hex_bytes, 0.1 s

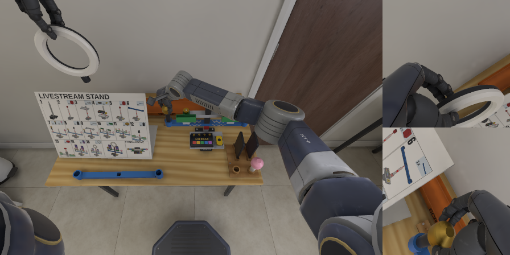R -110 576 504, 0 100 0, -58 0 81, 34, tips 15 20 124, 24 70 125, 6 70 125, -10 40 63, -21 39 57. L -362 226 469, 0 100 0, 1 0 -100, 16, tips 16 -30 125, 24 -61 126, 6 -61 125, -10 -43 56, -22 -42 51. Base. Head 0 55. Camera 803, 0 82 57, 100 0 0

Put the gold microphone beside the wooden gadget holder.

8037FE7FB800800800CC68008107FD8007EE7FC8037EE7FB8007FF7F4800800800800800800800800800FCB800800800800800800800800800800800800800800800800800800800800
